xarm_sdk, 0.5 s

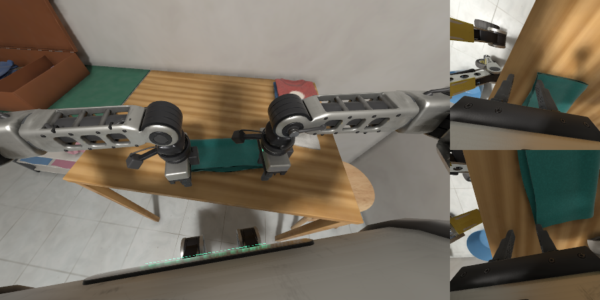R 303 -152 46, 2 0 -100, 100 -8 2, 45. L 316 70 46, 2 0 -100, 100 1 2, 45. Base. Head -8 55. Camera 111 -10 442, 57 -8 -82, -14 -99 0
right.set_servo_cartesian([303.0, -151.8, 45.8, 179.0, 0.0, 85.4])
right.set_gripper_position(344)
left.set_servo_cartesian([316.1, 70.5, 45.7, 178.6, -0.3, 90.6])
left.set_gripper_position(349)
base.move(0.0, 0.0, 0.0)
head.move(-8.1, 55.0)

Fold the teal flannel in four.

right.set_servo_cartesian([307.1, -174.8, 79.3, 180.2, 0.1, 75.7])
right.set_gripper_position(375)
left.set_servo_cartesian([332.2, 97.6, 84.3, 179.8, -0.4, 91.1])
